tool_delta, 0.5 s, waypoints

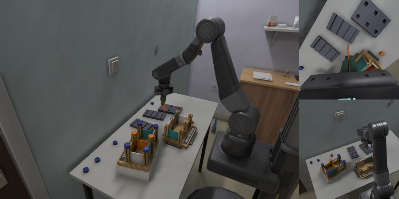R 92 592 1052, 0 100 1, 95 0 30, 3. Base. Camera 747, 0 47 88, 100 -1 0

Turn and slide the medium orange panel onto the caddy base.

R397537462500500435501 B500500500
